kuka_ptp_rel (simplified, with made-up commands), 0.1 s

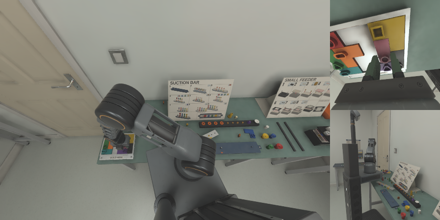R joints -54 45 114 0 21 70, 292 324 38, 0 -1 -100, -27 -96 1, 28. Torso joints 571. Base. Camera 7 146 785, 52 -16 -84, -30 -95 0

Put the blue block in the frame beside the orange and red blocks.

PTP_REL {A1 0.98, A2 -2.64, A3 1.62, A4 -0.04, A5 1.03, A6 -0.45}
GRIP(36.8)
